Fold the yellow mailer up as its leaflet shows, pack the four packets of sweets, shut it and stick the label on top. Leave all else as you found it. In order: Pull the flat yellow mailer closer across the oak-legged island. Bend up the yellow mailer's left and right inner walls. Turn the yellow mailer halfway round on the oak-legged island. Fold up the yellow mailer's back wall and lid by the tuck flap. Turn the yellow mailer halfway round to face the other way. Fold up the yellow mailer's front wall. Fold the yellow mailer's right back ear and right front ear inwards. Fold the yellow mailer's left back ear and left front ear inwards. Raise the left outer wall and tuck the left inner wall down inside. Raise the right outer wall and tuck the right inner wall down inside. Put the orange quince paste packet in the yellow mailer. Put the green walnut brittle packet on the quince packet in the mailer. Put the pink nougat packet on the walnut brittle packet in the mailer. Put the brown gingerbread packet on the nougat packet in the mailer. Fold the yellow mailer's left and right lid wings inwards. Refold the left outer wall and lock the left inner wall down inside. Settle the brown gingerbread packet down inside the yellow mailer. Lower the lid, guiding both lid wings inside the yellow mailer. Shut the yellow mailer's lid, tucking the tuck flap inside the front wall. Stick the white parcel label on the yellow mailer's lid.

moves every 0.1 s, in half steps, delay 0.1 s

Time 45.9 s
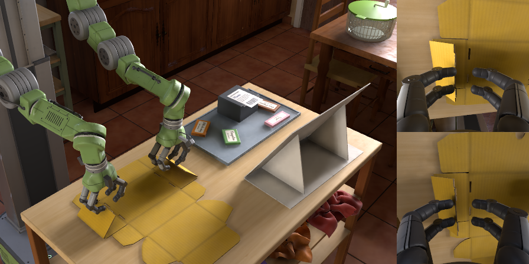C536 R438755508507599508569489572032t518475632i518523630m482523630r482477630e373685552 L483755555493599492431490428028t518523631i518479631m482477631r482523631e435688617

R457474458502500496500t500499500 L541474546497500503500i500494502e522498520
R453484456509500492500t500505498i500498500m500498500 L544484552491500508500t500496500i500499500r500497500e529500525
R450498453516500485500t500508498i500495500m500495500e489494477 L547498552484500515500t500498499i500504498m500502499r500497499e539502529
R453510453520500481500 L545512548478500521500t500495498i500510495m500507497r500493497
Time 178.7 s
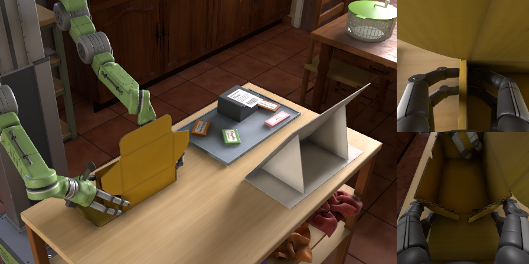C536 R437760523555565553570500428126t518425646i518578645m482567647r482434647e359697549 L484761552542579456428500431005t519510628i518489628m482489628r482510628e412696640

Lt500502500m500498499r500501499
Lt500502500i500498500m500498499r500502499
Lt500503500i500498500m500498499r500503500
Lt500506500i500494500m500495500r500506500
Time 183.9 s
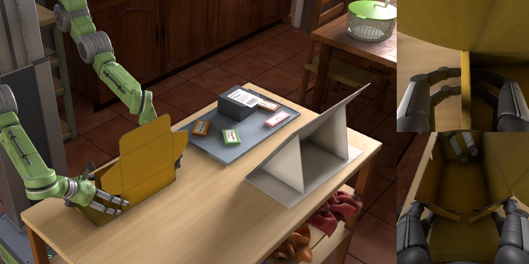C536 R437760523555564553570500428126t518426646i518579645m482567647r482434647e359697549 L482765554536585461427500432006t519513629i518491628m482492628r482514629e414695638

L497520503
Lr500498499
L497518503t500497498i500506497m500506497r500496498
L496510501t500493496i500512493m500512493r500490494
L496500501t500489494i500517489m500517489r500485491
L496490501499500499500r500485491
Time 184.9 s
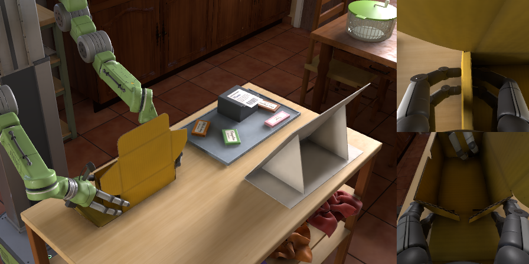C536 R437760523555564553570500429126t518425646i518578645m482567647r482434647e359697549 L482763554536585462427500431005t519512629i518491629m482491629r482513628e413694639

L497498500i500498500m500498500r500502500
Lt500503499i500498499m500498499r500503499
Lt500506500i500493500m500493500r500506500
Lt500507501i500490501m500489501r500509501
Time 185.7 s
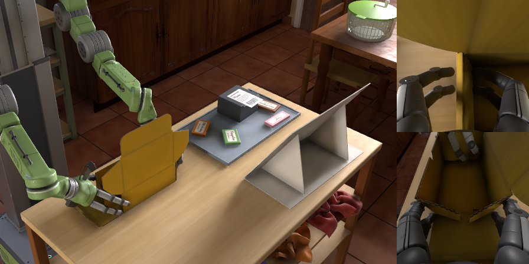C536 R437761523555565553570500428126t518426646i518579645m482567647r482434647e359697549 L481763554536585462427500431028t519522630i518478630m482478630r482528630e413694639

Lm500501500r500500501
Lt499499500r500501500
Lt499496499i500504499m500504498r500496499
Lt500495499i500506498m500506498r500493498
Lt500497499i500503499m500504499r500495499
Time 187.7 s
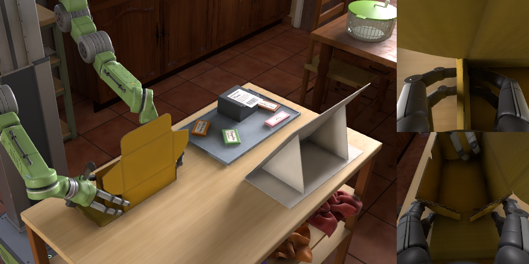C536 R437761523555565553570500428126t518426646i518579645m482567647r482434647e359697549 L483763553536585462427500431009t518513628i518488627m482489627r482516627e414694638

Lt500496498i500507497m500506497r500495498
Lt500495497i500508496m500508496r500494497
Lt500494496i500509495m500509495r500493496
Lt500493496i500511494m500510494r500492496
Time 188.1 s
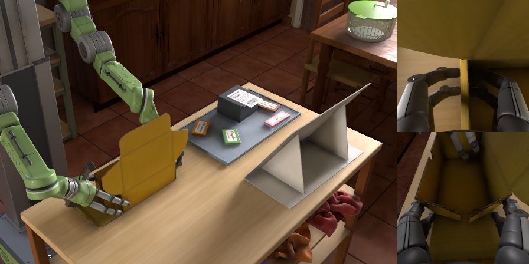C536 R437761523555565553570500428126t518426646i518578645m482567647r482434647e359697549 L483763553536585462427500431006t518511627i518490626m482491626r482513626e414694638

Li500511494m500511494r500492496
L497498500499500499500t500495497i500509496m500509496r500494497
L497502500496500496500t500497498i500505498m500505498r500498499
L497506500492500491500t500499499i500502499m500502499r500501500
L497506500489500491500t500501500i500500499m500499500r500503501
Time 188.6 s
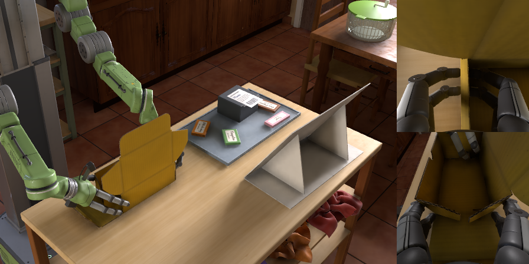C536 R437761523555565553570500428126t518426646i518579645m482567647r482434647e359697549 L483764553539583460427501431006t518511628i518490627m482491627r482513626e413695639

L497508500489500491500i500499500m500498501r500504501
L499512501492500491500t500495500i500504500m500503501r500498501
L497516503493500493500t500495500i500504500r500498501
L497520503493500493500t500496500i500503500m500503501r500498501
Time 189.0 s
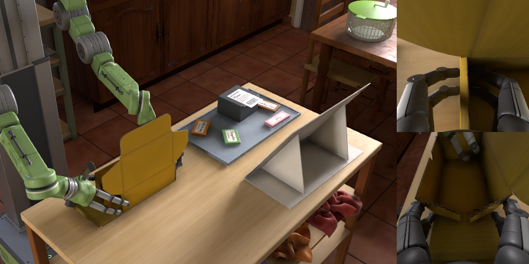C536 R437760523555564553570500428126t518426646i518579645m482567647r482434647e359697549 L483763553542579455427500431006t518511629i518489628m482490628r482514627e412696641

L497524503493500493500r500500501
L497526503492498491500i500503499m500503499
L497530503492498491500t500498499m500503499
L496530504493498490500r500501500
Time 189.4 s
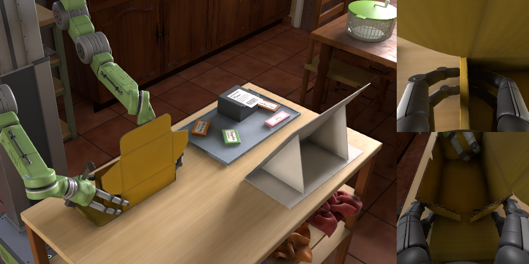C536 R437760523555565553570500428126t518426646i518579645m482567647r482434647e359697549 L483763552543578454427499432006t518511630i518489629m482490629r482514628e412697641

L497530506
hold
hold
L498522504497498494500t500496498i500506498m500506498r500497499
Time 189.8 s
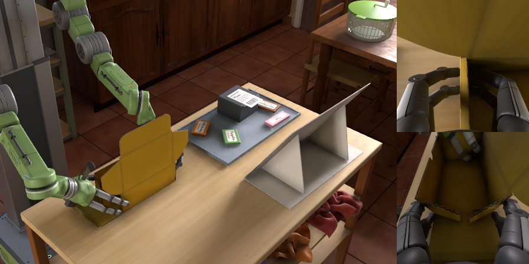C536 R437760523555564553570500428126t518426646i518579645m482567647r482434647e359697549 L483763552543578454427500432006t518511630i518489629m482490629r482515628e412697641

L498514504503498500500t500493495i500511494m500510494r500492496
L498502504506496503500t500492495m500511494r500492496
Rt500502501i500498501 L499494501506498503500t500494497i500508496m500508496r500495498
Rt500501500i500499500 L497492503503500503500t500498499i500503499m500503498r500499499
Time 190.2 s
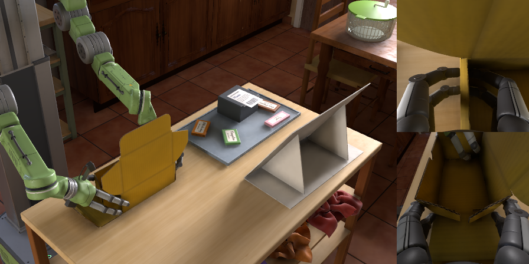C536 R437761523555564553570500428126t518426646i518579645m482567647r482434647e359697549 L483763553540582458427500431005t518510629i518490628m482491629r482512627e413695639

Rt500500501i500501500m500501500r500499500 L497494503500500500500t500501500i500499500m500499499r500502500
Rt500499500i500502499m500502500r500498500 Lt500502500m500498499r500503500
Rt500498500i500502499m500503500r500497500 Lt500502500i500498500m500498499r500503500
Rt500498499i500502498m500503500r500497500 Lt500502500i500498500m500498500r500503500
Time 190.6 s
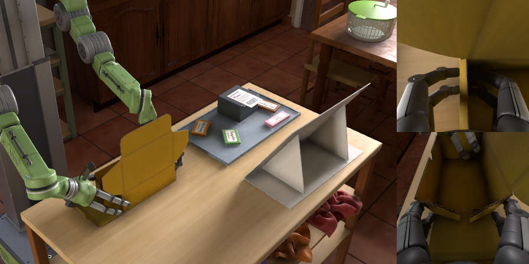C536 R437760523555565553570500428126t518424646i518581644m482568647r482433647e359697549 L483763553539582459427500431009t518512630i518488629m482488629r482514628e413695639

Rt500497498i500504497m500506499r500494500 Lt500503500i500497500m500498500r500503500
Ri500502498m500507498r500492498 Lm500498500r500503500
Rt500499498i500500499
Ri500498501
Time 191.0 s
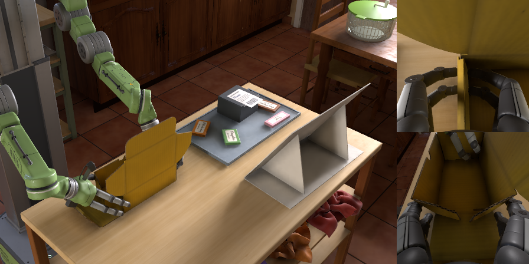C536 R437761523555565553570500428126t518420643i518584641m482576646r482425646e359697549 L483763553540582459427500431015t518515629i518484629m482486629r482519628e413695639

Ri500497501r500498499 Li500501500
Rt501501500m500501499 Lm500501500
Ri500497501 Lr500499500
Rt500502502i500499501m500498501r500501501 Lt500499500
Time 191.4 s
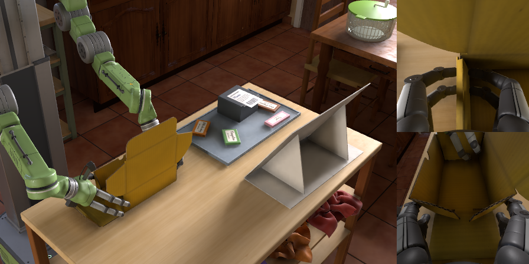C536 R437761523555565553570500428126t519420643i518582642m482577645r482423645e359697549 L483763553540582459427500431015t518516630i518485629m482486629r482519628e413695639

Rt500506504i500494503m500492504r500507503 Lr500498499
Rt500511505i500487505m500484505r500515505 Li500501499
Rt500513505i500483506m500482505r500518505 Lm500500499
Rt500508502i500490504m500491502r500508502
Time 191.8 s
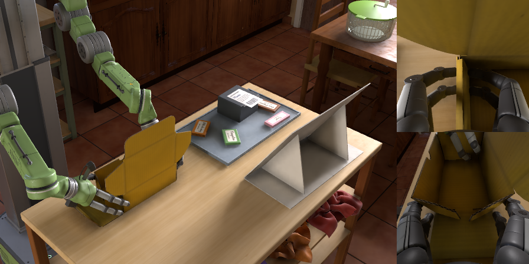C536 R437760523555565553570500428126t519427646i518575645m482561650r482438650e359697549 L483763553540582459427500431014t518515630i518485629m482485629r482519628e413695639

Rt500506502i500493503r500503501 Lr500498500
Rt500503502i500497502m500504499r500495499 L499502501499500499500
Rt499501501i501498501m500506498r500494498 L499508501497500497500m500501500
Ri501499501m500507498r500494498 L499510501t500496501i500498502m500498502r500503503
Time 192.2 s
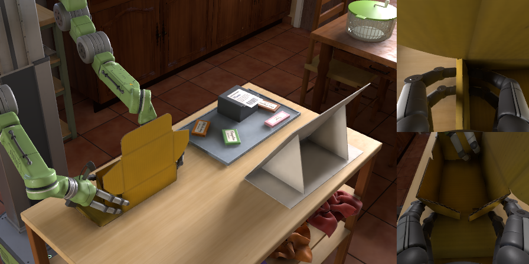C536 R437760523555564553570500428126t518426646i518577644m482564649r482434649e359697549 L483763553541581458427500431014t518515630i518485629m482485629r482517628e413696640

Rt500501501i501499501r500495499 Lr500504503
Rt500501500m500504499r500496499 L497508503
Ri500499501m500503499 Lt500498498i500507497m500507497r500493498
Rt500501500r500498499 Lt500493494i500516491m500516491r500483492
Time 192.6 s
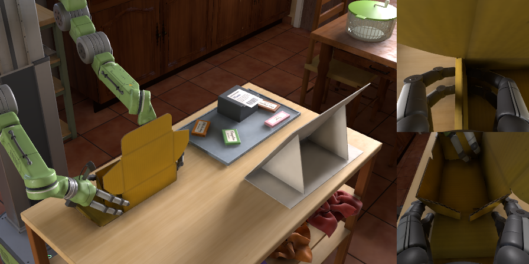C536 R437760523555565553570500428126t518426646i518578644m482569648r482430648e359697549 L483764553540581458427500431012t518511630i518484630m482485630r482520630e413696639

Ri500499500 Lt500489491i500521486m500521486r500478487
Lt500490493i500518489m500518489r500484491
Rm500501500 Lt501489494i500517490m500517490r500487493
Rt500502501 L497506503
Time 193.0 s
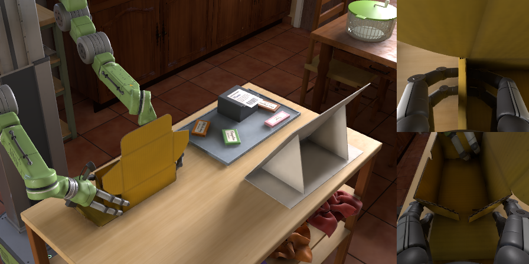C536 R437761523555565553570500428126t518424646i518577644m482570647r482428647e359697549 L483764553540582459428501431005t518509628i518488629m482489629r482510627e413696639

hold
Li500518489m500518489r500487492
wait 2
Ri500501500 L499510501496500496500
L499512501493500496500
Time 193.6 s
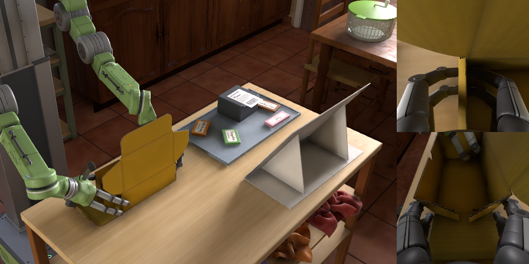C536 R437760523555565553570500428126t518424646i518578644m482571647r482428647e359697549 L483764553541581458428501431005t519509629i518489629m482489629r482510627e413696639

L499514501493502496500
L499518501493502493500
L499520501492500491500
L499522501489500491500
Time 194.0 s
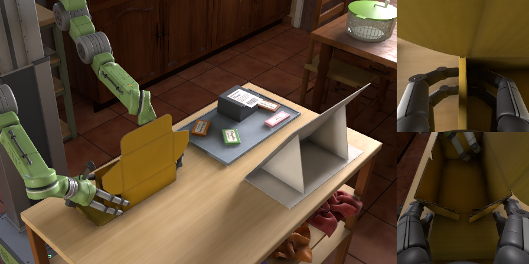C536 R437760523555565553570500428126t518425646i518579644m482571647r482428647e359697549 L483764553541580457427501431004t519509629i518489629m482489629r482510627e413696640

L499526501488500490500
L499528501488500487500
hold
hold
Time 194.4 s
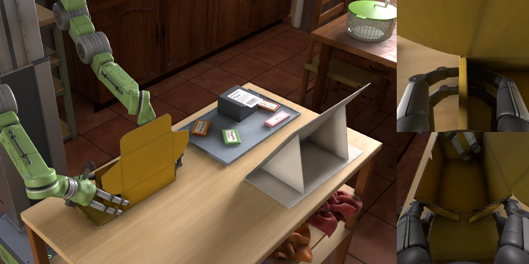C536 R437760523555565553570500429126t518424646i518579644m482571647r482428647e359697549 L483764553542579456427500432004t519509629i518489630m482489629r482511627e412696640

Lt499491493i500516489m500516490r500488494
L500528503488498487500t499493495i500512492m500512493r500492496
Rt501498499i500499500m500507497r500494497 L500528503486498485500t500495496i500509494m500510495r500495498
Ri500499501r500494498 Lt500496497i500507495m500508496r500497499
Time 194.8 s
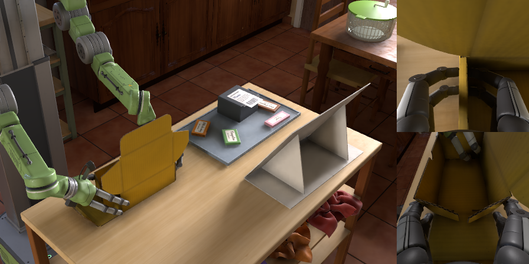C536 R437760523555565553570500429126t518424646i518579644m482571647r482428647e359697549 L483764553542579456427500432005t518509629i518489630m482489628r482511627e412697640

Rr500495498 Lt500497497i500506496m500506497r500498499
L500528503488498487500t500497498i500505497m500505498r500499500
L500528503486498485500t500498498i500504497m500504498
Li500503498m500503499r500500501
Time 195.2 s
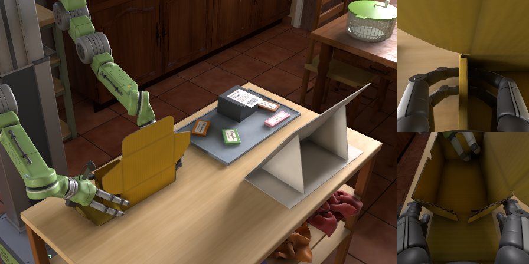C536 R437760523555565553570500428126t519421644i518579645m482577645r482423645e359697549 L483764552543578455427500431005t518510630i518489629m482489628r482511627e412697641

Rt500502500i500498500 L498530504
Lt500498499i500503498
Lm500503499
Rt500502501 Li500502498r500501500
Lt500497498i500504497m500504498r500498499
L500520506493498493500t500492495i500511493m500511494r500492495
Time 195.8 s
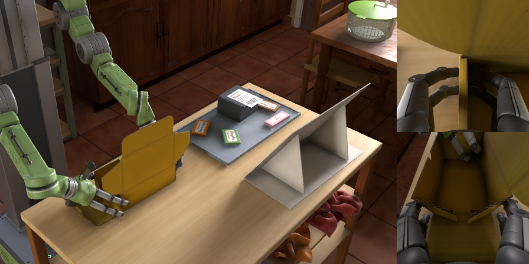C536 R437760523555565553570500428126t519422644i518577644m482577645r482423645e359697549 L483763552544577454427500432006t518511630i518488629m482489629r482512628e412697641

L500510506496498496500t500488492i500518489m500518489r500485491
Ri500499501 L501498501497498497500t500488492i500518489r500485491
Ri500500501 L500488500500500500500t500491494i500513492m500514492r500489493
Rt500502501 L500486500t500497498i500505497m500505497r500496497
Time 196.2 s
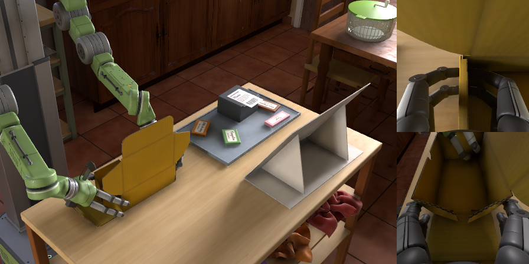C536 R437761523555565553570500428126t519422644i518578644m482577645r482423645e359697549 L484763552542580456428500431005t518510629i518489629m482490629r482511628e412696640

Lt500501500i500499500m500499500r500500499
Lt500501500i500498500m500498500r500501500
Rt499502501 Lt500502500i500498500r500502500
Ri500497501 Lt500502499i500498499m500498499r500503499
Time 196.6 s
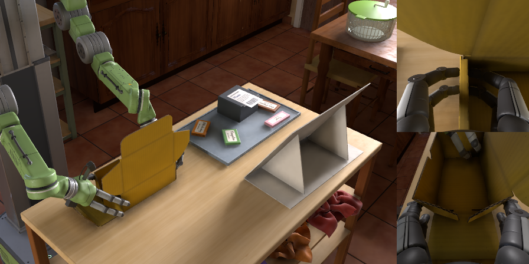C536 R437760523555565553570500428126t518423645i518579644m482577645r482423645e359697549 L484762552542579456427500431009t518512630i518487629m482488630r482512628e412696641

Lt500507500i500494500m500494499r500507500
Rt500501501 Lt500508501i500492501m500492500r500508501
Lm500493501r500506502
Rt501502501 Lm500496502r500503502
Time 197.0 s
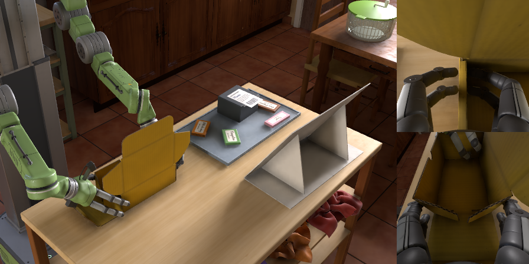C536 R437760523555565553570500428126t518423645i518578645m482577645r482423645e359697549 L484762552542579456427500431023t518520630i518480630m482481629r482520629e412696641

Li500499501
Ri500498500
Rt500502501
hold
Rt500503501i500498501
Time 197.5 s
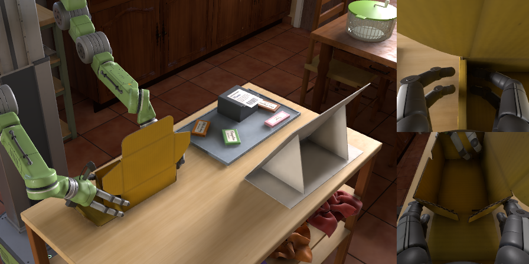C536 R437761523555565553570500428126t519423645i518577644m482577645r482423645e359697549 L484762552542579456427500431026t518521631i518479630m482479631r482521630e412696641

hold
hold
Rt500496497i500504498m500506497r500495497 Lt500494500i500505500m500505500r500495500
Rt500488492i500511493m500511493r500489493
Rt500485490i500515490m500512492r500488492 Li500505500m500505500
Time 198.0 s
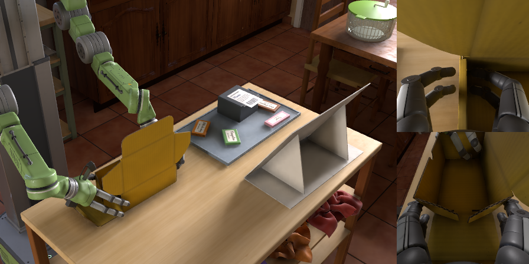C536 R437760523555565553570500428126t519417640i518584641m482584641r482416641e359697549 L484762552542579456427500431017t518516631i518483630m482483631r482517630e412696641

Rt500489493i500510493 Lt500497500i500505500m500505500r500495500
Rt500496497 Li500505500m500505500r500496500
Ri500500499 Lt500498500i500505500m500505500r500495500
Ri500499500r500499499 Lt500497500i500505500m500505500r500495500
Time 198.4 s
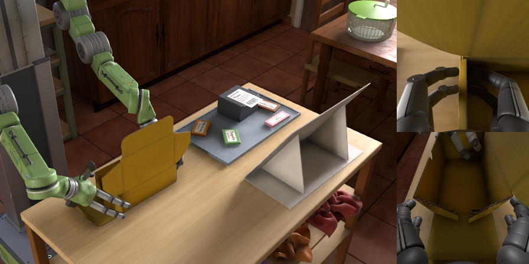C536 R437760523555565553570500428126t519410635i518590635m482590636r482410636e359697549 L484762552542579456427500431009t518513631i518488631m482488631r482513630e412696641

Lt500496500i500501500m500505500r500500501
Lt500496500i500499500m500500499r500501500
Lt500498498i500505497m500505497r500495497
Lt500493494i500514491m500513491r500486492
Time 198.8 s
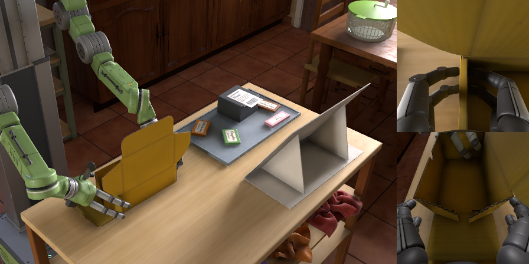C536 R437761523555565553570500428126t519410636i518590636m482590636r482410636e359697549 L484762552542579456427500431006t518511631i518489630m482489631r482511630e412696641

Lt500489491i500522486m500521486r500480487
R488492490 Lt500488491i500522485m500521485r500479486
R464478468 Li500521486m500521486
R450464456
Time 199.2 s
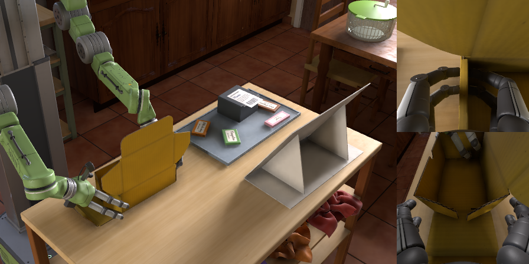C536 R434759520555565553570500428126t519410636i518590636m482590636r482409636e357696548 L484762552542579456427500431005t518511630i518490630m482490630r482511630e412696641

R450454456
R456444462
R463434469
R468428475501502501500
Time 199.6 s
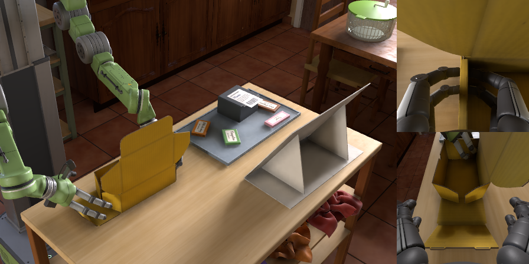C536 R424747511555565553569500428126t519410636i518590636m482590636r482409636e354691545 L484762552542579456427500431005t518511630i518490630m482490630r482511630e412696641

R471428478501504504500
R475438482498510510500
R482462490498518518500
R487482498499524523500
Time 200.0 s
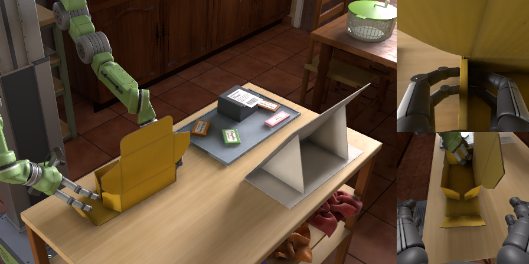C536 R419735506554570546561505421126t519410636i518590636m482590636r482409636e351685546 L484762552543579456427500431005t518511630i518490630m482490630r482511630e412696641

R491488503499526525500
R491490503498528527500
R493490501496528525500
R493490501496528525500
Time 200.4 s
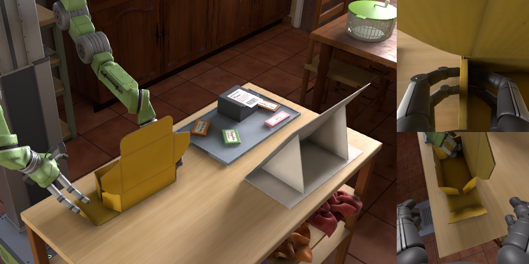C536 R417733506548581534541514410126t519410636i518590636m482590636r482409636e350684552 L484762552542579456427500431005t518511630i518490630m482490630r482511630e412696641

R493490501496526525500
R490490501498526524500
R490490501498528524500
R494492503498522521500
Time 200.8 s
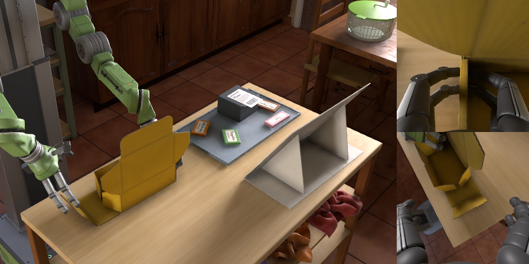C536 R415732505539589524519518403126t519410636i518590636m482590636r482409636e350681556 L484762552543579456427500431005t518511630i518490630m482490630r482511630e412696641

R497496503
hold
hold
hold
R499498501t500502502i500498502m500498501r500502502
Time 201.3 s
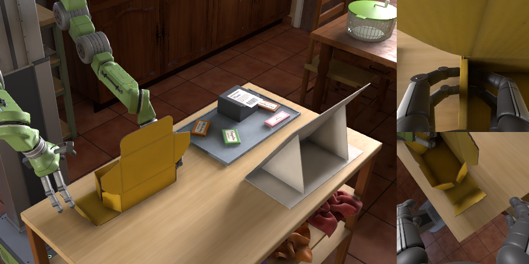C536 R415732505536590523516518403126t519410636i518590636m482590636r482410636e350680556 L484762552542579456427500431005t518511630i518490630m482490630r482511630e412696641

Rt500507506i500493506m500493505r500508506
Rt500513509i500487509m500487509r500513509
Rt500514509i500486509m500486509r500514509
Rr500510506
Rr500506503
